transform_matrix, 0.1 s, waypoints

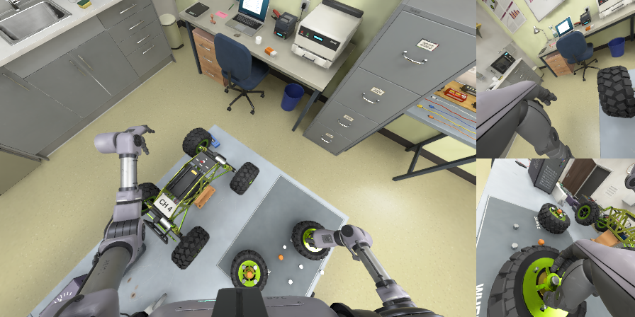R 103 -394 853, 0 0 -100, -12 99 0, 35, tips 15 20 124, 23 70 125, 5 70 125, -12 42 57, -28 39 51. L 593 424 1073, 0 0 -100, -100 0 0, 96, tips 15 12 123, 26 -105 124, 5 -106 125, -16 -106 122, -40 -102 103. Base. Camera 216 -2 1773, 36 -1 -93, -4 -100 0
right matrix: -0.993 -0.122 0.000 0.103 -0.122 0.993 -0.003 -0.394 0.001 -0.003 -1.000 0.853; gripper: 0.035; thumb: 0.015 0.020 0.124; index: 0.023 0.070 0.125; middle: 0.005 0.070 0.125; ring: -0.012 0.042 0.057; little: -0.028 0.039 0.051
left matrix: 0.000 -1.000 0.000 0.593 -1.000 0.000 0.000 0.424 0.000 0.000 -1.000 1.073; gripper: 0.096; thumb: 0.015 0.012 0.123; index: 0.026 -0.105 0.124; middle: 0.005 -0.106 0.125; ring: -0.016 -0.106 0.122; little: -0.040 -0.102 0.103
base: 0.000 0.000 0.000

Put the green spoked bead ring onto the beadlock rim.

right matrix: -0.993 -0.122 -0.001 0.103 -0.122 0.993 -0.002 -0.393 0.001 -0.002 -1.000 0.856; gripper: 0.037; index: 0.022 0.072 0.125; middle: 0.005 0.073 0.125; ring: -0.012 0.041 0.061; little: -0.028 0.038 0.054
left matrix: 0.000 -1.000 0.000 0.593 -1.000 0.000 -0.001 0.424 0.001 0.000 -1.000 1.073
